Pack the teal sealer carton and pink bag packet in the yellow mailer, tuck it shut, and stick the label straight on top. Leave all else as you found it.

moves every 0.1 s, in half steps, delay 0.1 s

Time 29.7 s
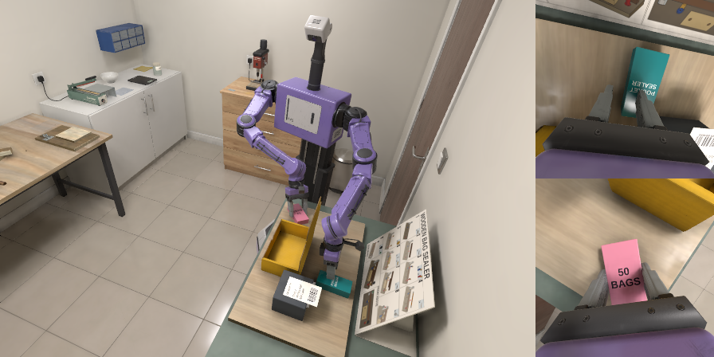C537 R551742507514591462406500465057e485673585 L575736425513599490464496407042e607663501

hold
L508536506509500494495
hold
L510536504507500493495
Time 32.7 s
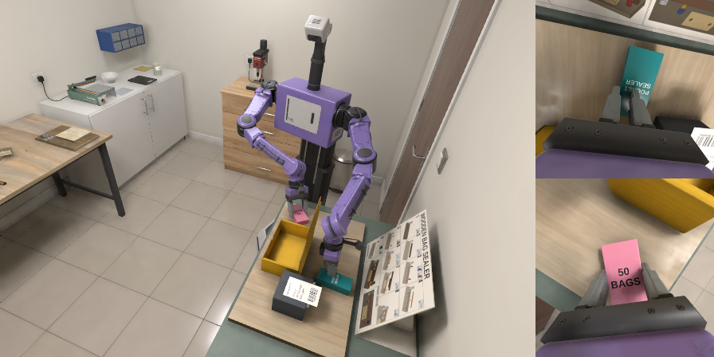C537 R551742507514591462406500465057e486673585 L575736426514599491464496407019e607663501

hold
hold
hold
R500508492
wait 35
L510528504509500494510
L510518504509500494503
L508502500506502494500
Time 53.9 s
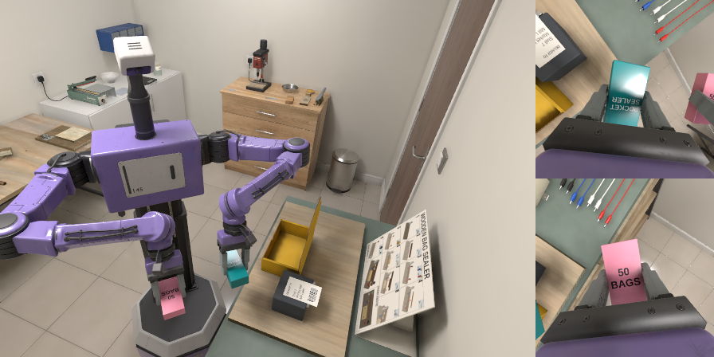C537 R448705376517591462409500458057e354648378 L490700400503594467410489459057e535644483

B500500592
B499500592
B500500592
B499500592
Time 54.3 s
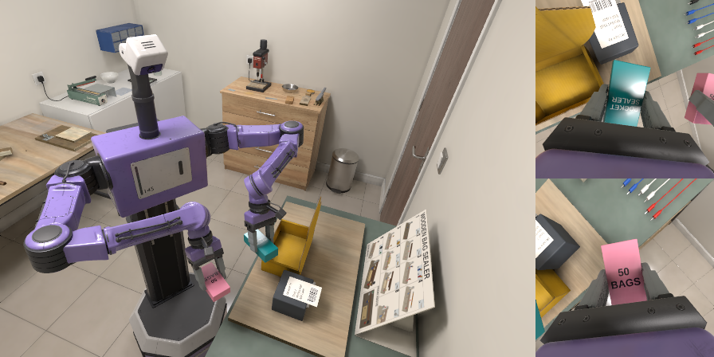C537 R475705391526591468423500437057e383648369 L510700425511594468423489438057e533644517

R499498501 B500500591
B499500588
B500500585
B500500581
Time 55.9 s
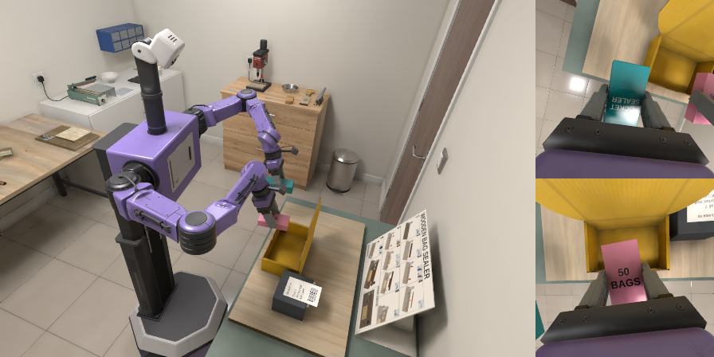C537 R520705458540591491478500402057e465648386 L527700506529594482478489403057e485644595

hold
R499498499
R499498499
hold
hold
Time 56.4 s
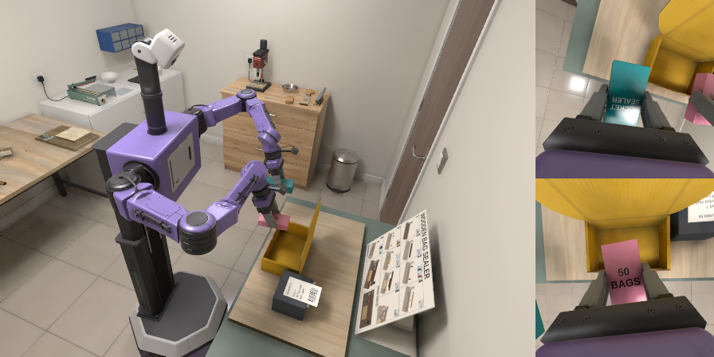C537 R520705458540591491478500402057e465648386 L527700506529594482478489403057e485644595

R506508492500502500500 L503504489
R512518480500504500500 L507510473500502500500
R525538462500510500500 L515522446501504499500
R536552448500514500500 L522530423503508497500
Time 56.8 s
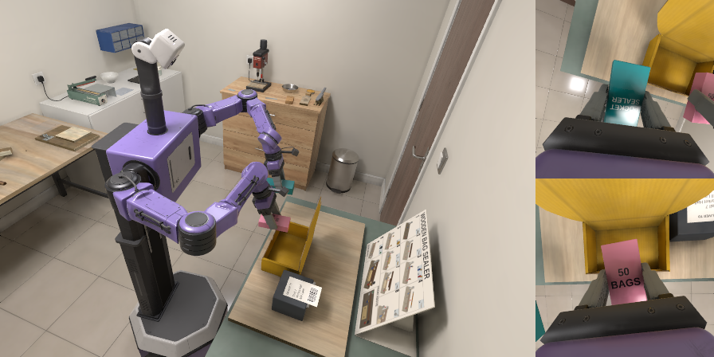C537 R521707457540591490477500403057e465649386 L528701504529594482477489403057e486644594

R545564437500516500500 L528542397503510497500
R545564434500516500500 L533546387503510497500
R536554445500514500500 L524536413
R526538461501510499500 L511518451500504497500
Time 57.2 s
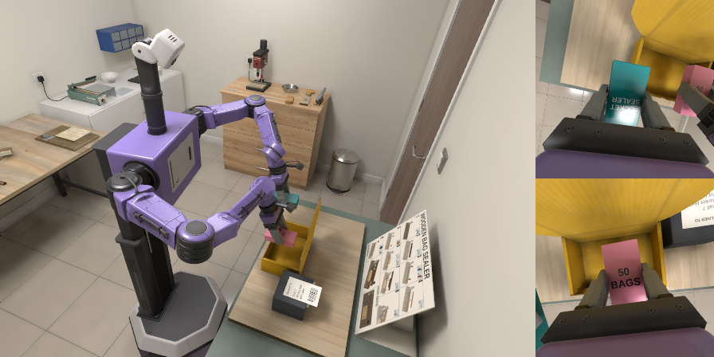C537 R528717447539591487469500405057e463654383 L532708488529594483472491404057e496645581

R513520479501506499500 L502504484
hold
hold
hold
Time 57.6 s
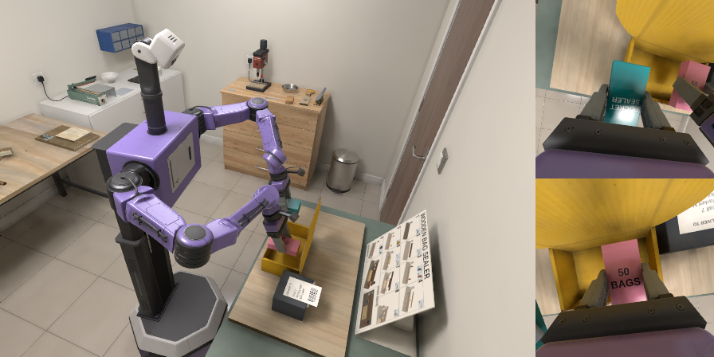C537 R531720443539591486465501406057e462657382 L533710484529594482471491405057e498646575

hold
hold
R503504500
R507510499
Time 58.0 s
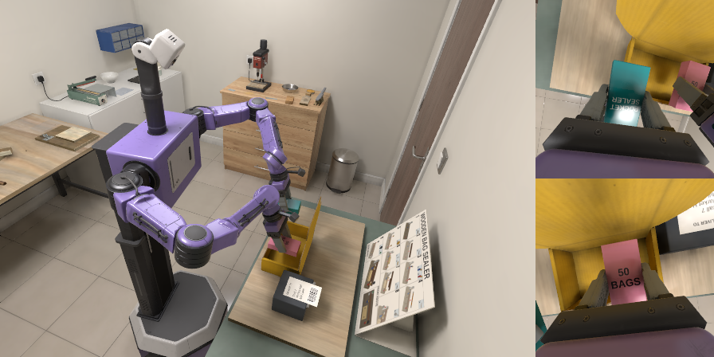C537 R531721443539591486465501406057e462657382 L533710484529594482471491405057e498646575

R513524496
R516538496501500499500
R517554495 L500498500
R513564496
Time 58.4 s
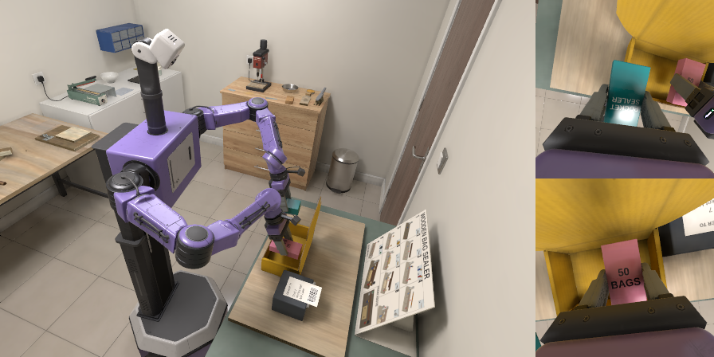C537 R533725442539591486465501406057e463658383 L533710484529594482471491405057e498646575

R507568496
R504564499
R503554500
R500542500
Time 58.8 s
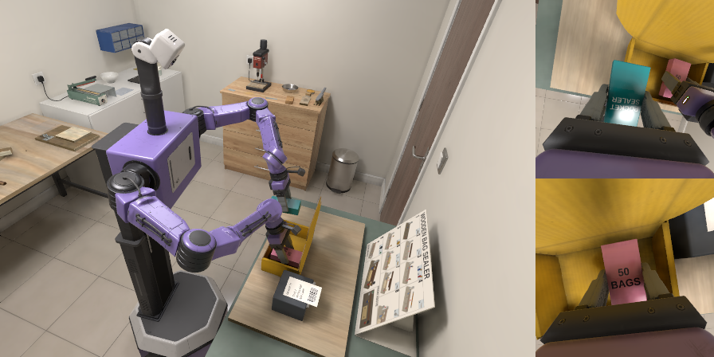C537 R535736442539591487465501406057e463664385 L533709484529594482471491405057e498646575

R500528500
R499518499500500500513
hold
hold
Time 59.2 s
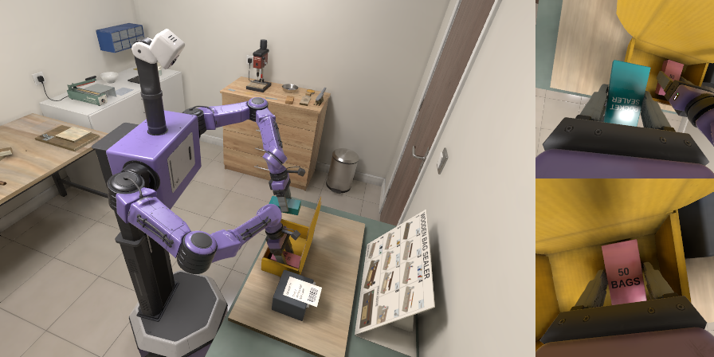C537 R535741442539591487465501406070e463667386 L533709484529594482471491405057e498646575

hold
hold
R500500500
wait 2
R499488501
R497474500 L500500497
R494448500500498500500 L503504489500502500500
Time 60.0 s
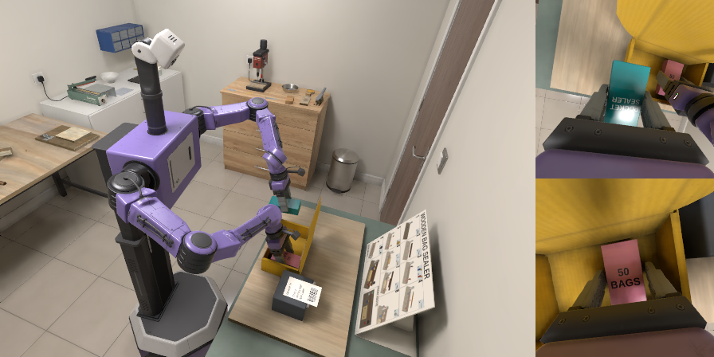C537 R535740442539591487465501406070e463667386 L533709484529594482471491405057e498646575

R492424497500494500495 L506510475
R487400493500482500500 L513522448500504500500
R486384483500468500495e470446452 L519532425500506500500
R486378469499450501500e453446437 L524538410500508500500
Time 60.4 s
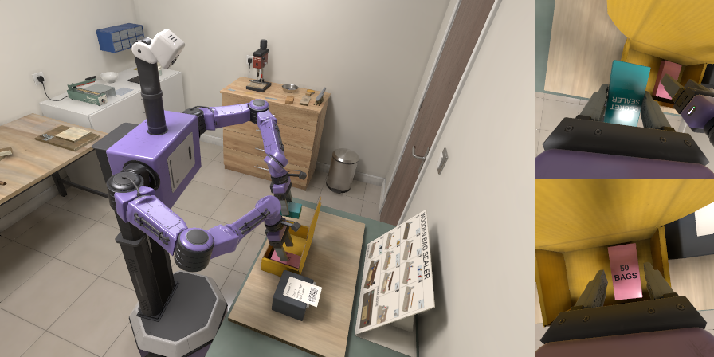C537 R533728441540591489470501405060e462661383 L535712479529594482470491405057e500647571

R485382456500432503495 L524540407499508499500
R488386450499420504500 L521532421499508499500
R489394446499412504495 L516524442
R494402445499410501500 L509512469
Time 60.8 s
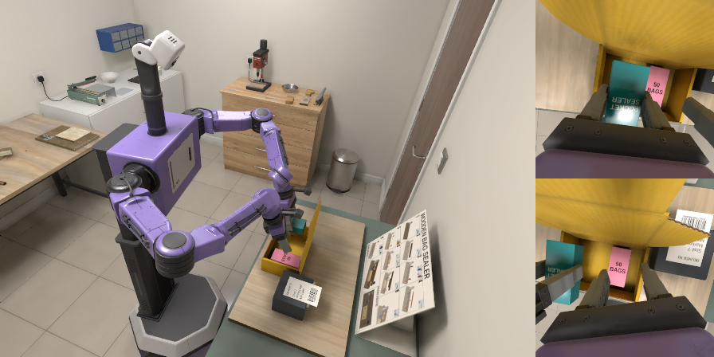C537 R531709434540592503507501400050e453653372 L539718465528594481466491406057e503651557

R498414443499410501495
R508430442499412501500
R515444441500414503495
R526460438500416503500 L500498500
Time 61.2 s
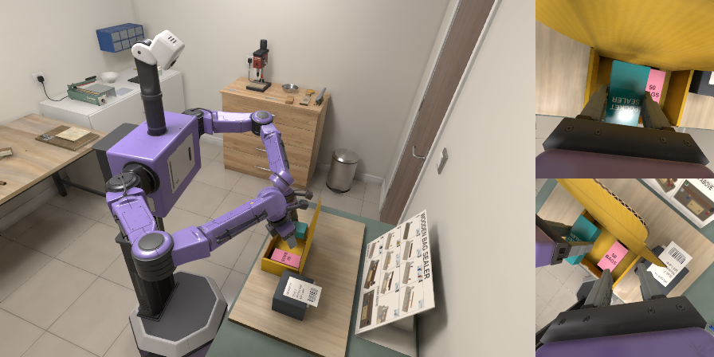C537 R531695425533592521555500416040e444647366 L539719462528594480465491407057e504652553

R535472438500420503495
R539486443499428501500
R539492448497436500495
R530498459499452499500
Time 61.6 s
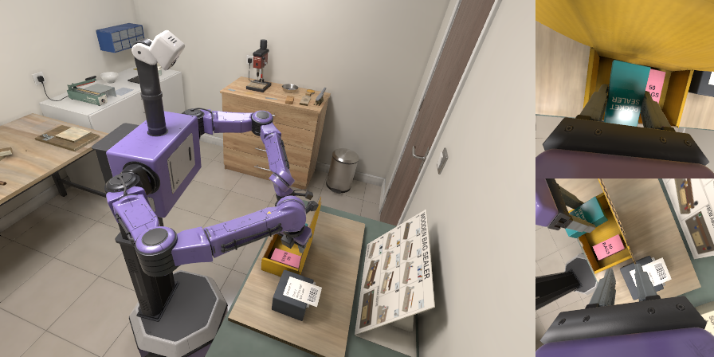C537 R536690415519593533585502448030e446645367 L539719462528594480465491407057e504652553

R522500471499466499500
R510500485500482500500
R504500493
hold
